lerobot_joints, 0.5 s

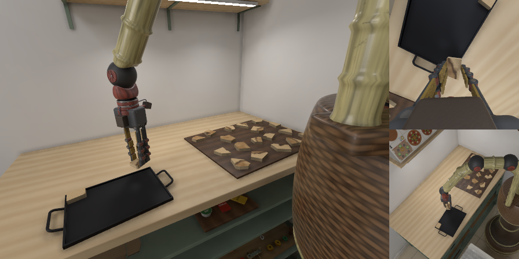R joints -62 46 29 71 -1 35 -88, 340 586 72, 1 -1 -100, 48 88 -1, 37. Torso joints 410. Base. Camera -232 392 385, 93 -1 -36, -3 -100 -5
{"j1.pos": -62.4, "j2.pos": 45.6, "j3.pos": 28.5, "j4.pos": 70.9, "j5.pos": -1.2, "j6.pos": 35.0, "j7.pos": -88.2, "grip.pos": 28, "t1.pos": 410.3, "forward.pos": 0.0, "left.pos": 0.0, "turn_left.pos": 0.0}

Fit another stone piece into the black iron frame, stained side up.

{"j1.pos": -70.0, "j2.pos": 53.9, "j3.pos": 23.4, "j4.pos": 60.6, "j5.pos": -0.3, "j6.pos": 41.8, "j7.pos": -65.7, "grip.pos": 23, "t1.pos": 410.3, "forward.pos": 0.2, "left.pos": -0.2, "turn_left.pos": 0.0}
